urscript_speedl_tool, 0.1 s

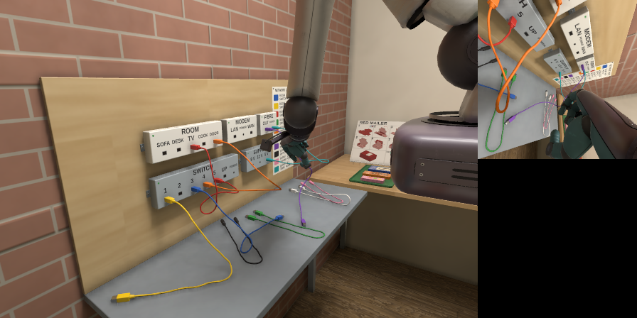R 175 218 797, 43 86 29, -34 -14 93, 17, tips 17 25 106, 17 70 108, 6 44 74, -10 40 66, -21 39 60. Base. Camera 1278, -1 24 97, 100 4 0

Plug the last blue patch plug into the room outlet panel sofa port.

speedl(in_tool([-0.042, 0.027, 0.097, -0.21, -0.27, -0.56]), a=5)
rq_move(210)
set_thumb([0.000, 0.000, 0.000])
set_index([0.000, 0.000, 0.000])
set_middle([0.000, 0.000, 0.000])
set_ring([0.000, 0.000, 0.000])
set_little([0.000, 0.000, 0.000])
set_base([0.000, 0.000, 0.00])
